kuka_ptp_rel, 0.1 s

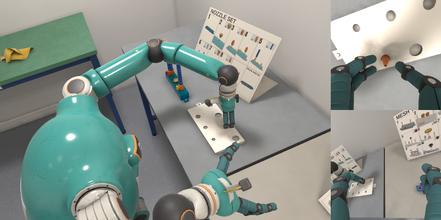R joints 25 79 51 139 -90 89 -26, 388 -320 329, 83 25 -50, 2 -91 -42, 126, tips 0 -75 146, 12 74 147, -12 74 147. L joints 108 39 -82 77 -82 84 130, 552 53 53, 1 0 -100, 34 94 0, 34, tips 0 26 146, 12 -25 147, -12 -25 147. Torso joints 448. Base. Camera 175 -558 885, 15 68 -72, 92 -36 -14

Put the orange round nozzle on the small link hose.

L: PTP_REL {A1 -0.08, A2 -0.06, A3 -0.04, A4 -0.07, A5 -0.05, A6 -0.09, A7 -0.03}
L: GRIP(34.7)
